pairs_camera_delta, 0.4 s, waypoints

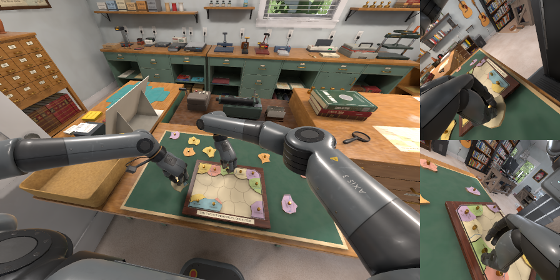R 84 118 665, 0 73 69, 38 63 -67, 27, tips 17 25 123, 25 68 124, 6 69 124, -13 42 62. L -132 168 577, -1 70 71, -97 -18 17, 2, tips 17 -36 123, 24 -53 125, 6 -55 124, -14 -43 56. Base. Camera 1441, 0 -71 -71

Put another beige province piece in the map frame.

R: position x=+53 y=-14 z=-17 rotation rx=+0.1 ry=+15.3 rz=+15.8 grip=-1 thumb thumb_x=+0 thumb_y=+1 thumb_z=+0 index index_x=+0 index_y=+1 index_z=+0 middle middle_x=+0 middle_y=+0 middle_z=+0 ring ring_x=+0 ring_y=-1 ring_z=+4 | L: position x=+76 y=+16 z=-16 rotation rx=-0.1 ry=+29.2 rz=+29.6 grip=-2 thumb thumb_x=+1 thumb_y=-11 thumb_z=-3 index index_x=+0 index_y=+5 index_z=-2 middle middle_x=+0 middle_y=+5 middle_z=-2 ring ring_x=+0 ring_y=+0 ring_z=+0 | base forward=+0 left=+0 turn_left=+0.0
